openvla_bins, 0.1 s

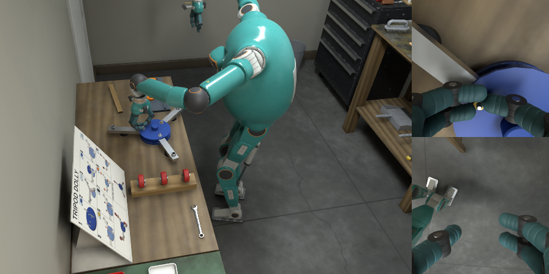R -50 -598 2163, -5 75 66, -35 -63 69, 40, tips 0 -29 145, 12 28 146, -12 28 146. L -282 -45 1773, -4 75 66, 78 -39 49, 1, tips 0 11 130, 12 -2 127, -12 -11 131. Base. Camera 1187, 5 -75 -66

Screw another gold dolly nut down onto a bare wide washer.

128 128 128 128 128 128 80 128 128 128 128 128 128 128 128 128 128 128 128 127 134 133 0 128 128 128 128 128 128 128 128 128 128 128 128
